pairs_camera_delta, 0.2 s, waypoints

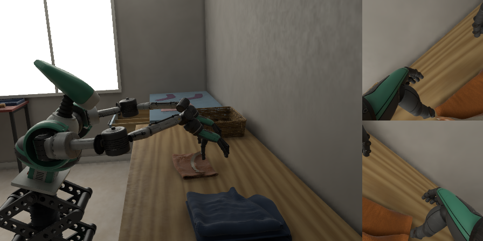R 148 155 1512, 16 96 23, 99 -16 -1, 83, tips 15 -2 125, 21 96 126, 4 95 126, -12 96 122, -28 96 107. L 143 98 1736, 16 96 24, -99 15 5, 83, tips 15 3 125, 21 -96 126, 4 -96 126, -13 -96 122, -27 -94 107. Base. Camera 1393, -4 -97 -24

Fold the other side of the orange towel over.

R: position x=-12 y=-7 z=+19 rotation rx=+0.5 ry=-4.4 rz=-3.2 grip=+7 thumb thumb_x=+0 thumb_y=-3 thumb_z=+0 index index_x=+0 index_y=+3 index_z=+0 middle middle_x=+0 middle_y=+4 middle_z=+0 ring ring_x=+0 ring_y=+3 ring_z=+0 little little_x=+0 little_y=+4 little_z=-1 | L: position x=-8 y=-2 z=-2 rotation rx=-0.6 ry=+3.9 rz=-1.2 grip=+7 thumb thumb_x=+0 thumb_y=+4 thumb_z=+0 index index_x=+0 index_y=-3 index_z=+0 middle middle_x=+0 middle_y=-4 middle_z=+0 ring ring_x=+0 ring_y=-4 ring_z=+0 little little_x=-1 little_y=-6 little_z=-3 | base forward=+0 left=+0 turn_left=+0.0
